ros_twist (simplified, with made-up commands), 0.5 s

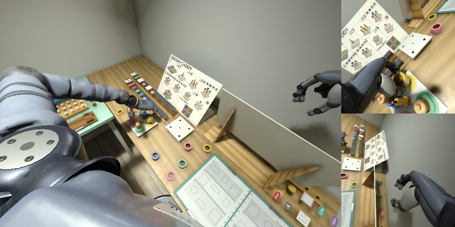R 530 -170 442, 0 0 -100, 82 57 0, 35, tips 15 22 124, 24 72 125, 7 71 125, -10 40 66, -22 39 60. L 463 388 84, 0 0 -100, -80 60 0, 37, tips 15 -20 125, 25 -72 126, 6 -72 125, -10 -43 56, -22 -42 51. Base. Head 30 52. Camera 116 38 727, 53 31 -79, 50 -87 0

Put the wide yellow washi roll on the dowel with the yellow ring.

right_twist: {linear: {x: 0.000, y: 0.000, z: 0.000}, angular: {x: 0.00, y: 0.00, z: 0.00}}
right_gripper: {position: 0.034}
right_thumb: {thumb_x: 0.000, thumb_y: 0.000, thumb_z: 0.000}
right_index: {index_x: 0.000, index_y: 0.000, index_z: 0.000}
right_middle: {middle_x: 0.000, middle_y: 0.000, middle_z: 0.000}
right_ring: {ring_x: 0.000, ring_y: 0.000, ring_z: 0.000}
right_little: {little_x: 0.000, little_y: 0.000, little_z: 0.000}
left_twist: {linear: {x: -0.001, y: 0.000, z: -0.064}, angular: {x: 0.00, y: 0.00, z: 0.00}}
left_gripper: {position: 0.036}
left_thumb: {thumb_x: -0.001, thumb_y: 0.025, thumb_z: 0.004}
left_index: {index_x: 0.003, index_y: -0.014, index_z: 0.002}
left_middle: {middle_x: 0.000, middle_y: -0.012, middle_z: 0.001}
left_ring: {ring_x: 0.000, ring_y: 0.000, ring_z: 0.000}
left_little: {little_x: 0.000, little_y: 0.000, little_z: 0.000}
cmd_vel: {linear: {x: 0.000, y: 0.000}, angular: {z: 0.000}}
head: {pan: 0.00, tilt: 0.00}
